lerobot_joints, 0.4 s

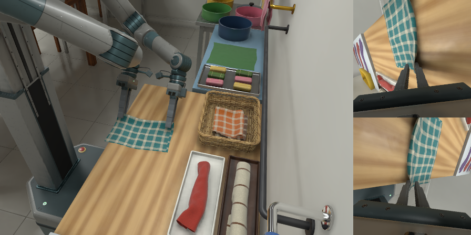R joints 60 -13 -126 80 75 -99 108, 346 -7 845, 0 -65 -76, 1 -76 65, 17. L joints 27 19 -47 80 67 -63 -151, 555 -10 845, 0 -66 -75, 0 75 -66, 19. Torso joints 928. Base. Camera 766 -798 1616, -17 73 -67, 97 25 3
{"right_j1.pos": 59.9, "right_j2.pos": -13.1, "right_j3.pos": -126.0, "right_j4.pos": 80.5, "right_j5.pos": 75.1, "right_j6.pos": -99.2, "right_j7.pos": 107.9, "right_grip.pos": 13, "left_j1.pos": 27.2, "left_j2.pos": 18.7, "left_j3.pos": -46.9, "left_j4.pos": 79.9, "left_j5.pos": 66.6, "left_j6.pos": -63.5, "left_j7.pos": -150.5, "left_grip.pos": 15, "t1.pos": 928.4, "forward.pos": 0.0, "left.pos": 0.0, "turn_left.pos": 0.0}

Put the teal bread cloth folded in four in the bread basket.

{"right_j1.pos": 61.3, "right_j2.pos": -13.3, "right_j3.pos": -124.5, "right_j4.pos": 82.7, "right_j5.pos": 75.8, "right_j6.pos": -100.2, "right_j7.pos": 109.3, "right_grip.pos": 19, "left_j1.pos": 27.6, "left_j2.pos": 20.4, "left_j3.pos": -46.8, "left_j4.pos": 83.4, "left_j5.pos": 66.2, "left_j6.pos": -65.2, "left_j7.pos": -147.9, "left_grip.pos": 19, "t1.pos": 928.5, "forward.pos": 0.0, "left.pos": -0.1, "turn_left.pos": 0.0}
